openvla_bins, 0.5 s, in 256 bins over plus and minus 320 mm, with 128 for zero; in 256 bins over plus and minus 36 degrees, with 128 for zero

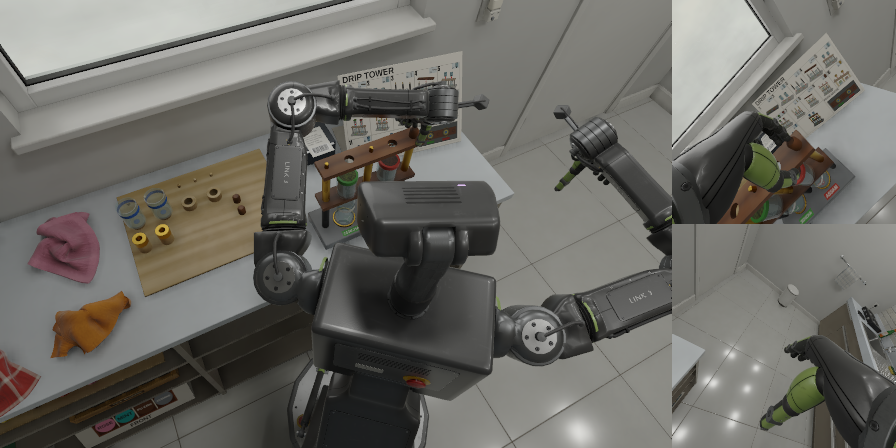R 582 -105 1031, -4 53 85, 93 -30 22, 96, tips 15 -12 123, 21 106 124, 4 106 125, -13 107 122, -28 104 102. L 198 -229 1077, -3 50 87, 19 85 -49, 44, tips 15 -17 125, 24 -76 126, 6 -77 125, -10 -40 66, -22 -39 60. Base. Camera 1941, 3 -52 -85

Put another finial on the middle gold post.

128 128 128 128 128 128 255 128 128 128 128 128 128 128 128 128 128 128 128 128 128 128 128 128 126 128 128 128 118 128 128 128 128 127 128 128 128 128 128 128 128 128 128 128 128 128 128
